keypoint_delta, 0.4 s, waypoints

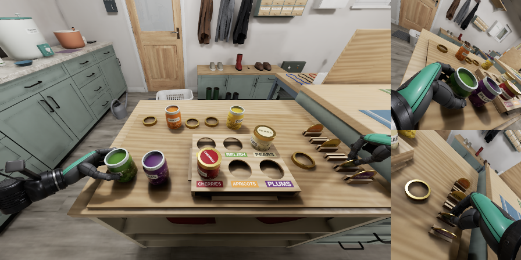R 536 364 259, 0 100 0, 0 0 100, 0, tips 15 39 125, 24 53 126, 6 54 125, -10 40 62, -21 40 56. L -247 370 244, 93 35 7, 7 0 -100, 70, tips 15 -4 125, 21 -89 125, 4 -89 125, -13 -87 122, -28 -95 107. Base. Head 0 30. Camera 435, 0 66 75, 100 0 0

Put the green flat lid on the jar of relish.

R500492500500500500500500500t501513496i498491497m500496498r500500496l500500497 L500492500499500518502500480t502466495i499519499m500510499r500504500l501509502 B500500500
